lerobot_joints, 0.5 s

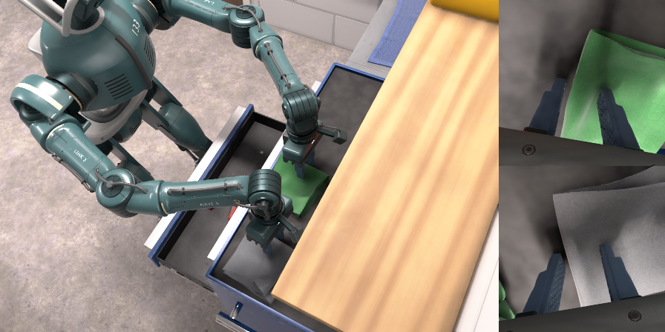R joints 91 19 -80 47 76 -98 31, 635 -209 404, 7 -12 -99, -7 -99 11, 37. L joints 93 -2 -84 39 89 -88 41, 614 -7 406, 9 -10 -99, -2 -99 10, 35. Torso joints 359. Base. Camera 886 -516 1417, -34 38 -86, 86 49 -12
{"right_j1.pos": 91.1, "right_j2.pos": 18.6, "right_j3.pos": -80.5, "right_j4.pos": 47.4, "right_j5.pos": 76.2, "right_j6.pos": -97.6, "right_j7.pos": 31.5, "right_grip.pos": 34, "left_j1.pos": 93.2, "left_j2.pos": -2.1, "left_j3.pos": -84.3, "left_j4.pos": 39.4, "left_j5.pos": 88.7, "left_j6.pos": -88.2, "left_j7.pos": 40.7, "left_grip.pos": 31, "t1.pos": 358.6, "forward.pos": 0.0, "left.pos": 0.0, "turn_left.pos": 0.0}

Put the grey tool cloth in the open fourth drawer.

{"right_j1.pos": 90.7, "right_j2.pos": 18.5, "right_j3.pos": -80.6, "right_j4.pos": 47.2, "right_j5.pos": 76.0, "right_j6.pos": -97.2, "right_j7.pos": 31.3, "right_grip.pos": 34, "left_j1.pos": 92.6, "left_j2.pos": -2.2, "left_j3.pos": -84.4, "left_j4.pos": 39.4, "left_j5.pos": 88.4, "left_j6.pos": -87.7, "left_j7.pos": 40.6, "left_grip.pos": 31, "t1.pos": 358.5, "forward.pos": 0.1, "left.pos": 0.1, "turn_left.pos": 0.0}
